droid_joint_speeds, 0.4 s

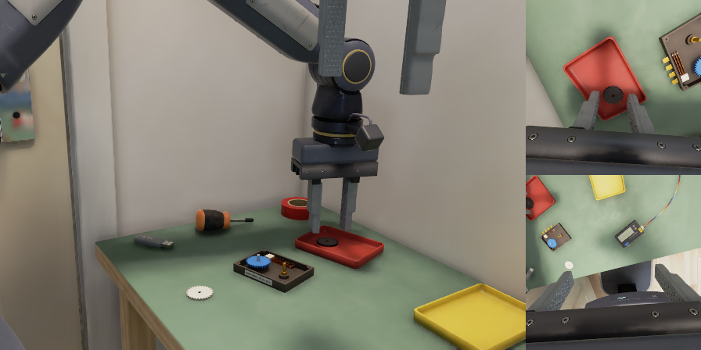R joints -47 40 -7 64 -11 90 43, 439 73 280, 0 0 -100, 0 -100 0, 110. L joints 7 44 -5 75 -19 58 -99, 563 316 39, 1 0 -100, -99 15 -1, 37. Torso joints 438. Camera 186 -296 319, 39 88 -29, 92 -39 3

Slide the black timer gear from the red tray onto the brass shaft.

[0.00, 0.00, 0.00, 0.00, 0.00, 0.00, 0.00, 0.00, 0.02, 0.07, 0.00, 0.02, -0.01, -0.09, 0.01, 0.66, 0.000]
